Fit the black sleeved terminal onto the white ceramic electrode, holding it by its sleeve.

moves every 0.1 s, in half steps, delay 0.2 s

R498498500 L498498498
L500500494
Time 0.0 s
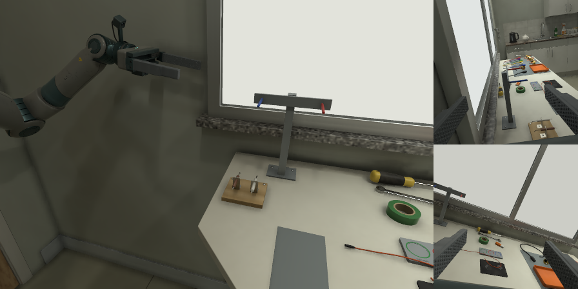C528 R545532246554507584582475449128e456593181 L481534419594515470469498405128e348572430

L505504484500500502493
L514512465502500504500
R498498498 L522522443504500506485
L534532422503500510500
L543540405505500512492
L550546391505500514500
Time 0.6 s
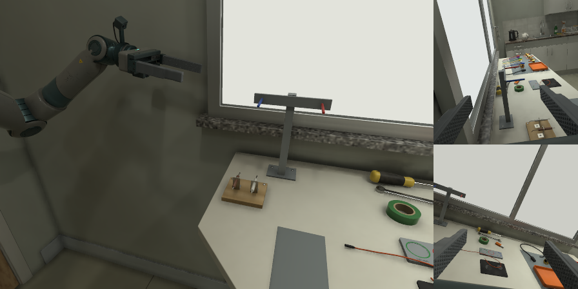C528 R545532246554507584582475449128e456593181 L483536415594517470470498405113e350572430

L554548385507500517491
L556550386507500517500
L558550388507500519491
L562550390507502519500
L564550392507502519490
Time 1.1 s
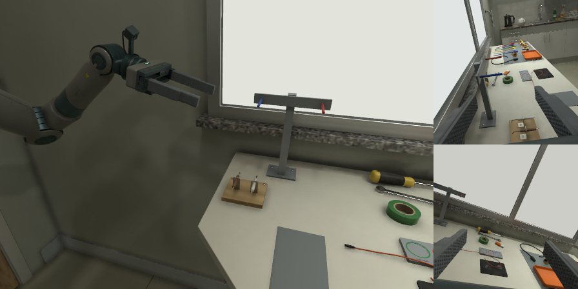C528 R545532246554507584582475449128e457593181 L494546393592527471470499405096e366578427

L566552394507502521500
L567554396507500521489
L571554399506500523500
L575556401508500523487
L577556405508500525500
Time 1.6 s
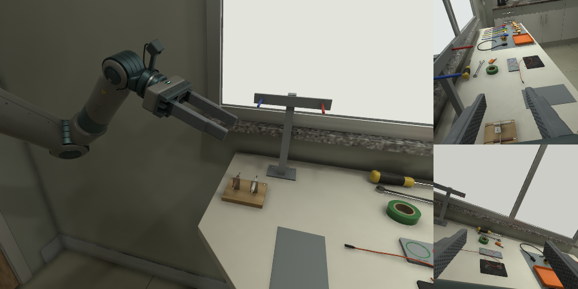C528 R545532246554507584582475449128e456593181 L507557371587541472469499405066e391585416

L578558411508500525489
L582558418508500527500
L586560422510500527494
L589562430512502531500
L593566438512502533500
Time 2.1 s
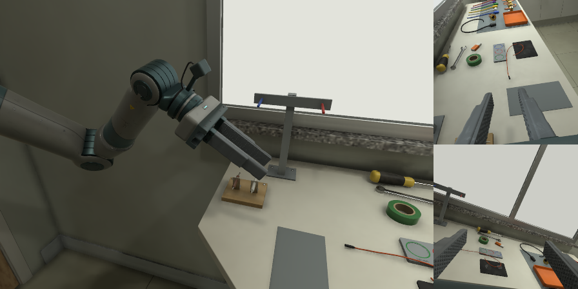C528 R545532246554507584582475449128e456593181 L524569352578557474469499405042e415585402

L593566454511502537500
L590568470513500539500
L581562486513500537500
L568554499512500535500
L552542508510500527500
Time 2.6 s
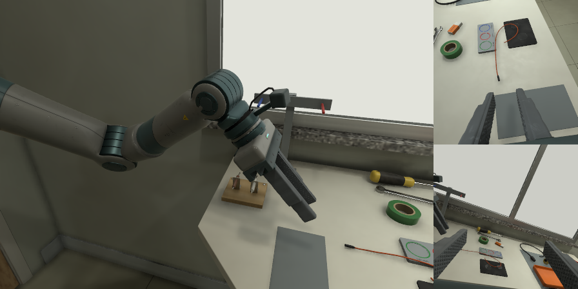C528 R545532246554507584582475449128e456593181 L544583339561576479469500405036e438575389

L533528512507500521500
L517516511503500512500
L507506509502500506500
hold
hold
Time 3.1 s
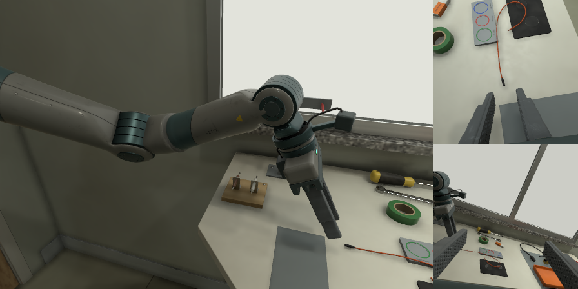C528 R545532246554507584582475449128e456593181 L555592340545588485468500405036e451564381

hold
hold
hold
L496496500
L496496502
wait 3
L504500498500498500497
L512504495502496504489e514492475
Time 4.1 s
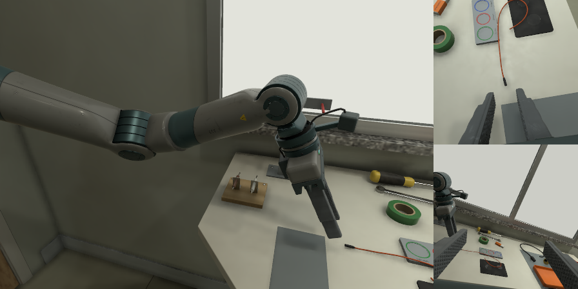C528 R545532246554507584583475449128e456593181 L555593340544588485468500405036e451563381

L527514492501492508500
L537522489503488512494
L543530487503484512500e546452447
L541534487503482512500e546444451
L531532490503486510500e537448460
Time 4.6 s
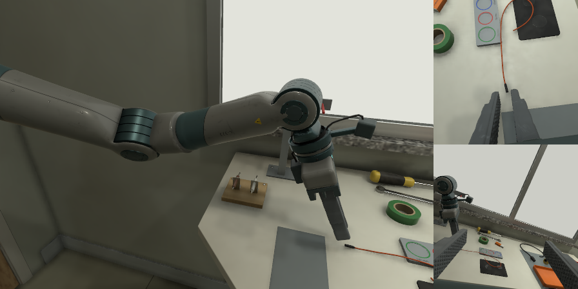C528 R545532246554507584582475449128e456593181 L560596339540591488473499404019e455560375

L522526496504488506500e528460470
L512518497e517472483
L506510498e511482493
L500506500500500500500
hold
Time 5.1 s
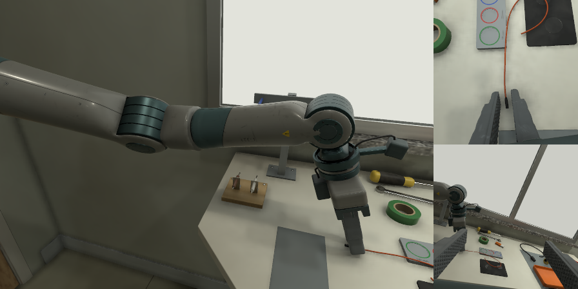C528 R545532246554507584583475449128e456593181 L566602337535593493481500402019e462551368

hold
hold
L498500502500500500481
hold
hold
hold
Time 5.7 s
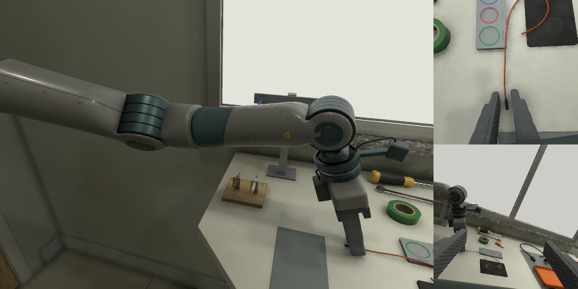C528 R545532246554507584583475449128e456593181 L566602337536593493481500402012e462550368

L498498500
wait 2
L494488502500500498500
L488476503502500496500
L473458508502502494500
L457446513503504490500
L436436520503506488500
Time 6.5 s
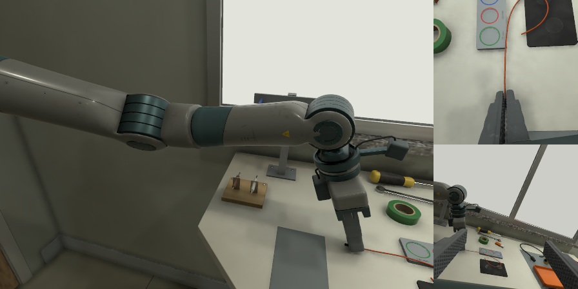C528 R545532246554507584583475449128e456593181 L566601337536593494481501402004e462550369

L416436524501508488500
L398444531499508490500
L383456536497508492500
L375470537494508494500
L373480537490510495500e414550584
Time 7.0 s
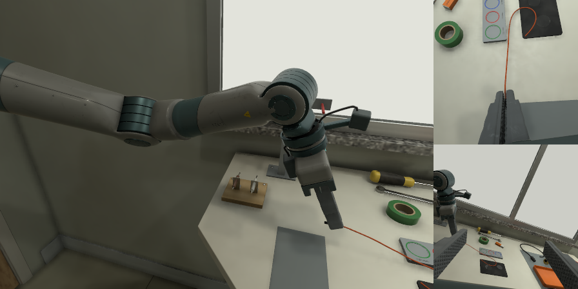C528 R545532246554507584583475449128e456593181 L551588342544589493477504403004e450558389

L373490539486512497500e406552580
L377496542482514497500
L391502541480514499500
L407504538480512499500
L432504529484510501500
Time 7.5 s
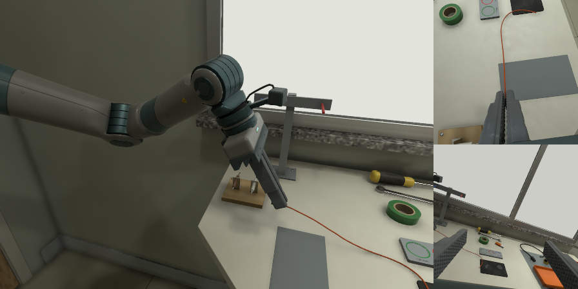C528 R545532246554507584583475449128e456593181 L528585349547587485471499404004e435566403

L454504521488508499500
L475502512492504499500
L488500505496502500500
hold
hold
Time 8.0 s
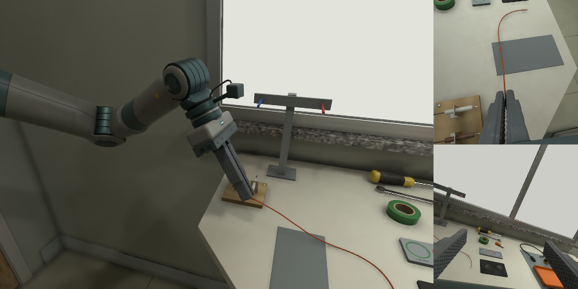C528 R545532246554507584583475449128e456593181 L515586355547584472465489407004e421571412

hold
hold
L498500502500506498500
L498500502502510496500
L500502502505520492500
L500504500507530488500
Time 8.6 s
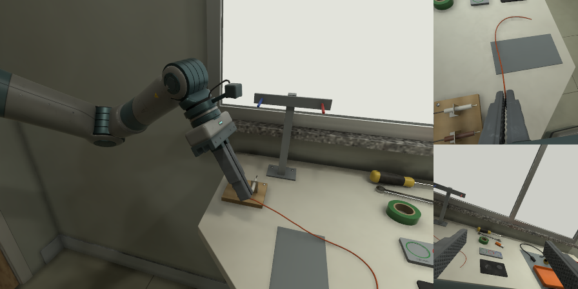C528 R545532246554507584583475449128e456593181 L514586355546584471463489408004e420572413

L502506500507538484500
L502508500509540483500
L502508500509542481500
L502506502510542479500
L500504502510542479500
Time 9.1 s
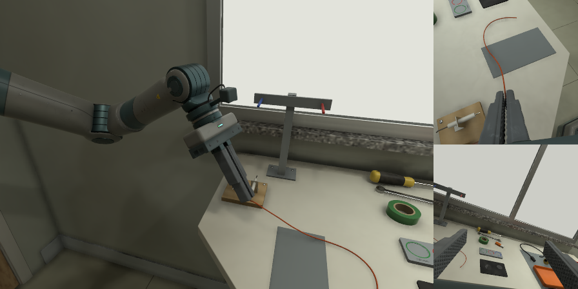C528 R545532246554507584583475449128e456593181 L515588355547581465443497418004e418571415

L500504502510542479500
L500506504510540477500
L500506504510540477500
L498506504510540477500
L500504504512540475500
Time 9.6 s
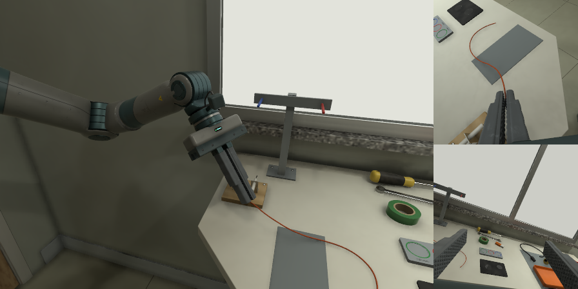C528 R545532246554507584583475449128e456593181 L516589355547577456422513439004e414570419

L498504506512540475500
L498504506510538473500
L498504506510538473500
L497502508510538473500
L497502508510538471500
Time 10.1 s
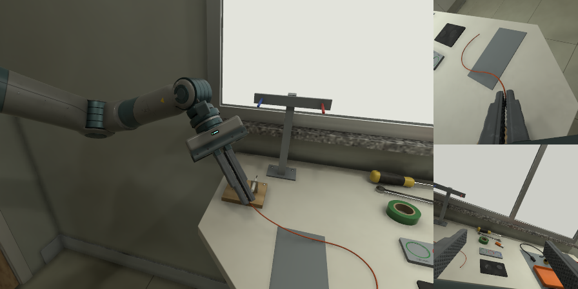C528 R545532246554507584583475449128e456593181 L516591356547572449412532465004e410569421

L499502508510536471500
L499504508510536469500
L497502508510534469500
L497504510510534469500
L497502510510534469500
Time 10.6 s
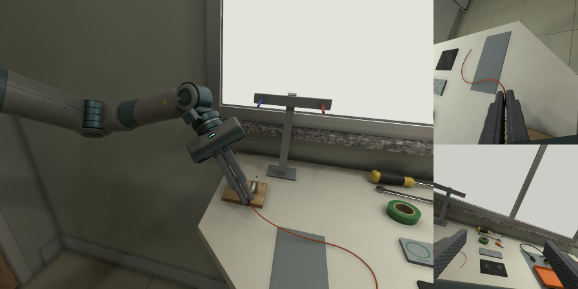C528 R545532246554507584583475449128e456593181 L516592357547566441415552492004e407570423

L499504514510532469500
L499502514510530471500
L499502514508524476500
L499500512505516482500
L499500508503510490500
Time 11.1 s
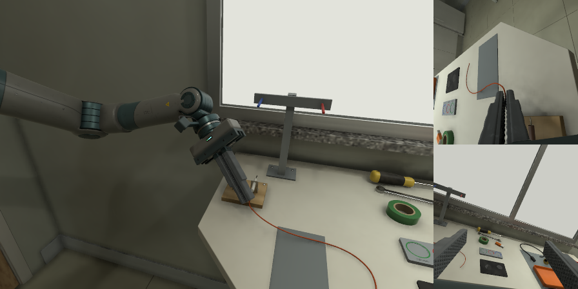C528 R545532246554507584583475449128e456593181 L516593360546561435429569514004e405571423

L498500504502504494500
hold
L498498500
hold
hold
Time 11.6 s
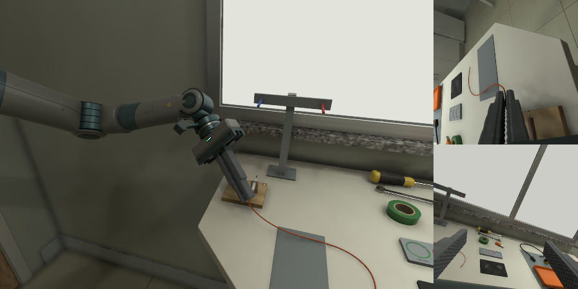C528 R545532246554507584583475449128e456593181 L516593361546559434435573520004e404571423

L498498502
L500498504
L499496508
L501496510
L501498510
L501498510
hold
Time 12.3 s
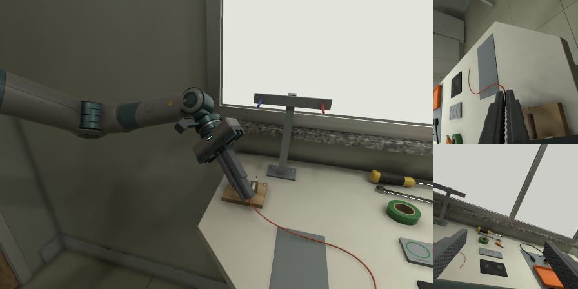C528 R545532246554507584583475449128e456593181 L517593362546559434435573520004e404571423

hold
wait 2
L499498508
L501498512
L503498514
L503498516
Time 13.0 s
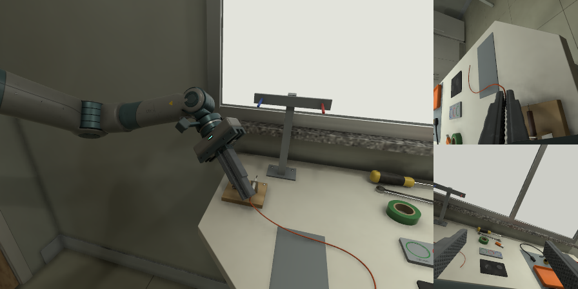C528 R545532246554507584583475449128e456593181 L517593363546559433435573520004e404571423

L505498518
L505498520
hold
hold
hold
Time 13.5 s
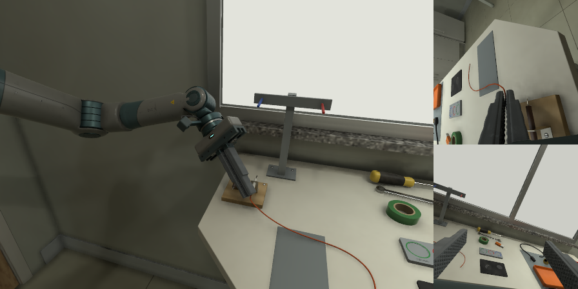C528 R545532246554507584583475449128e456593181 L517593364545559433435573520004e405570424

L501498508
L500498504
L498498500
L498498498
L496498496
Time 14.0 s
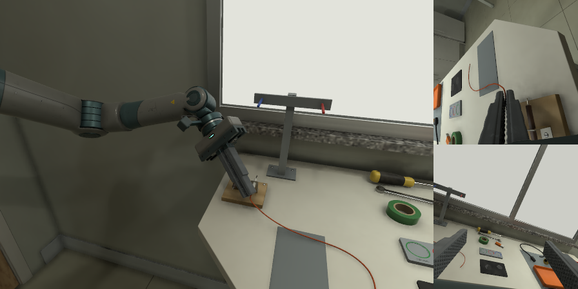C528 R545532246554507584583475449128e456593181 L517593364545559433435573520004e405570424

hold
R496498500 L496498498
hold
hold
L498496498500502500510
L498494496500502500509
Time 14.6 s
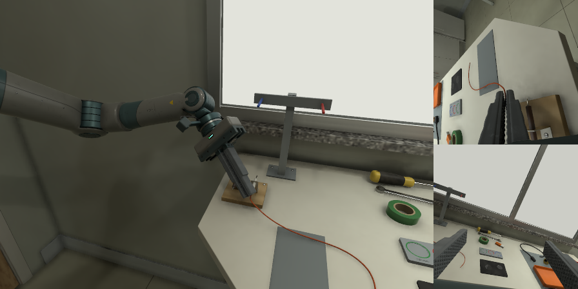C528 R545532246554507584583475449128e456593181 L517593364546559434435573520004e404570424

L494490498
L488488497
L477480490
L463470477500500500509
L455460457e481504507
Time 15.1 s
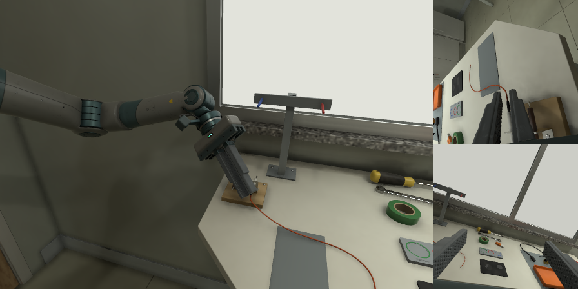C528 R545532246554507584583475449128e456593181 L517592364546559434435573520013e404570424

L450456438500500500512
L453454427
L457454425498500500504
L466462437
L475472454
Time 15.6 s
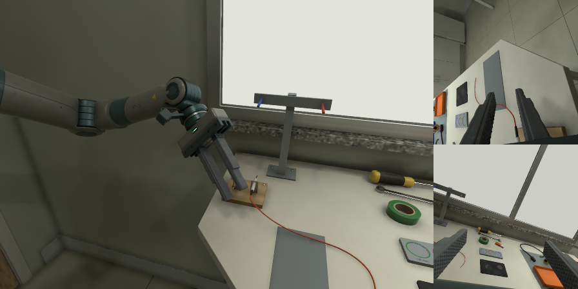C528 R545532246554507584583475449128e456593181 L508584353546560434435573520038e401570426

L486484475
hold
hold
hold
hold
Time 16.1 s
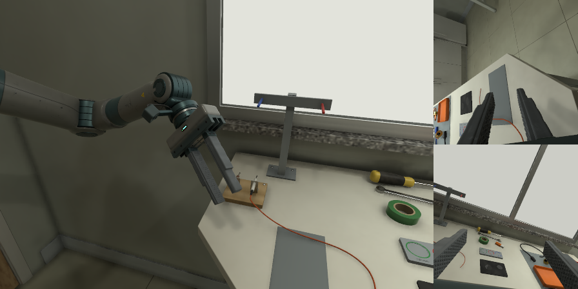C528 R545532246554507584583475449128e456593181 L504580346546559434435573520038e402570425

hold
hold
hold
hold
hold
